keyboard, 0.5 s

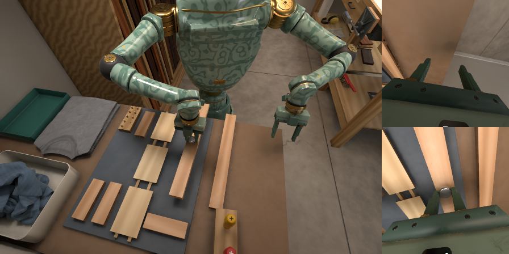R -18 662 434, 3 100 -2, 96 -3 -28, 29. L 359 676 446, -9 93 -35, 97 0 -25, 70. Base. Camera 1569, -3 80 60, 100 3 0

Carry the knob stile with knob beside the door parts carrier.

R> a5 f34 s38 i1 q1 j1 x29
